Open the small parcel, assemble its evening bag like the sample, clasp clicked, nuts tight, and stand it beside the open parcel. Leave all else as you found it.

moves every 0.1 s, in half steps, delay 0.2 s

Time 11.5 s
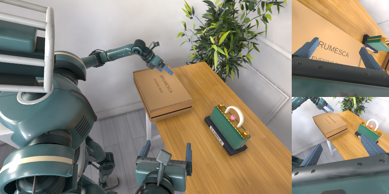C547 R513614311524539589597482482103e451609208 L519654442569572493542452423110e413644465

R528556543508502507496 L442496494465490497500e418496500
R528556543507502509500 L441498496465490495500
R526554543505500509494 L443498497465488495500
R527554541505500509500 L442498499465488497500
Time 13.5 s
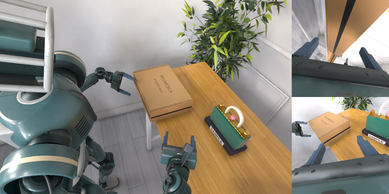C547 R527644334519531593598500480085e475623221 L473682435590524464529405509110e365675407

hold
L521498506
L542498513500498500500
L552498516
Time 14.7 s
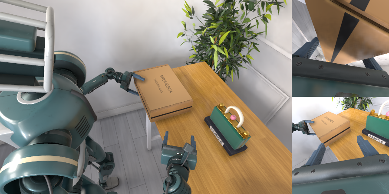C547 R527644334519531593598500480085e475623221 L487683440590525464530405509110e376679415

L500500500500500500493
L500500500500500500493
hold
hold
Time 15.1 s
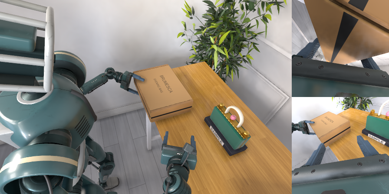C547 R527644334519531593598500480085e475623221 L487682440590525464530405509101e376679416

L500500500497500501493
L498498499497500507504
L494498498495498513500
L493502497493500519500
L491504496491500522500
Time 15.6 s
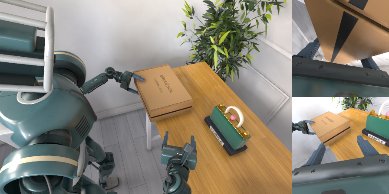C547 R527644334519531593598500480085e475623221 L486682440590526465531405509100e375679416

L491506496490500524500
L494502500492500520500
L497508501494500515504
R502500501 L497514501495500513504
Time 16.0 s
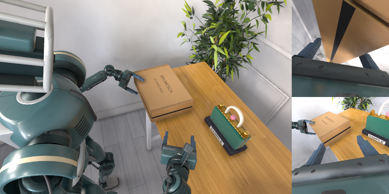C547 R527644334519531593598500480085e475623221 L485681439586536463543411514095e374676421

L497516501497500512504
R501502503 L501504503501500498504
L502504501501500498504
R501500503 L501508503502500501504
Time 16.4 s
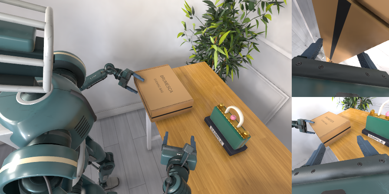C547 R527644334519530593598500480085e475623221 L485680439586536463544411515087e374676422

L501508503502500501504
L503510503499500502504
L504512501499500502504
L506514502501498503504
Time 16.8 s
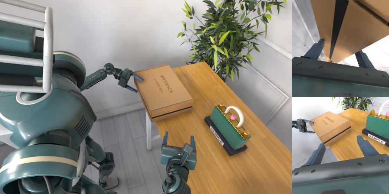C547 R527643334519530593598500480085e475623221 L484679439586535462543411515079e373676422

hold
L505516504501500503504
hold
L505518504500498504504
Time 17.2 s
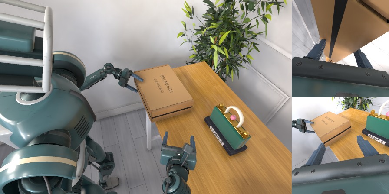C547 R526643334519530593598500480085e475623221 L484678438586535462543411515073e373676422

hold
L505520504501498503504
hold
L507522505502500505504
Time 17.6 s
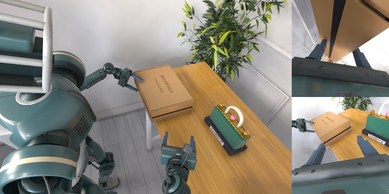C547 R526643334519530593598500480085e475623221 L484678438586534462542411515068e373676422

hold
L507524503500498504504
hold
L507526503502498505504
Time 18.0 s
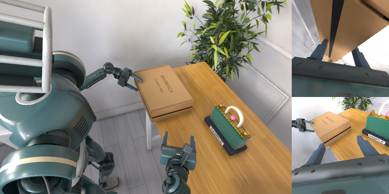C547 R526643334519530593598500480085e475623221 L484677438586534462542411515064e373675422

hold
L509526506502500505504
hold
L509528506502498505504
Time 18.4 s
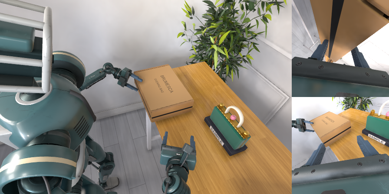C547 R526643334519530593598500480085e475623221 L484677438586534462542410515062e373675422

hold
L509528504500498506504
hold
L509528506502500505504
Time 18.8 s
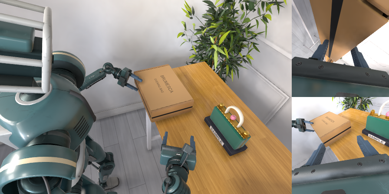C547 R526643334519530593598500480085e475623221 L484677438586534462542410515060e373675422

hold
L509530506502498507504
hold
hold
hold
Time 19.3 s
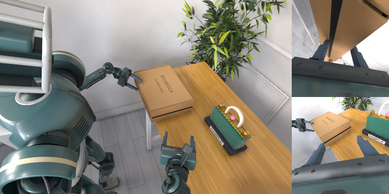C547 R526643334519530593598500480085e475623221 L484677438586534462542410515059e373675422

hold
hold
hold
hold
hold
hold
hold
hold
L509530506
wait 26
L509530506502498507540
L507530505502498507540
L507526503500498504540
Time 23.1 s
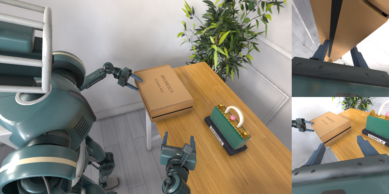C547 R526643334519530593598500480085e475623221 L484677438586534462542410515059e373675422

L506514502500500504531
hold
hold
L500500500
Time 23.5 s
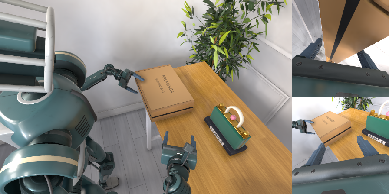C547 R527644334519531593598500480085e475623221 L485681439586536463543411515103e374676422

hold
L498502499
L486504497501500498500
L472506493503500493500
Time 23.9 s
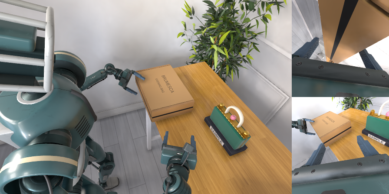C547 R527643334519531593598500480085e475623221 L485681439585536463544411515110e374676422

L469512492507500483500
L474518494510498474500
L486516497507498481500
L496508500503500493500
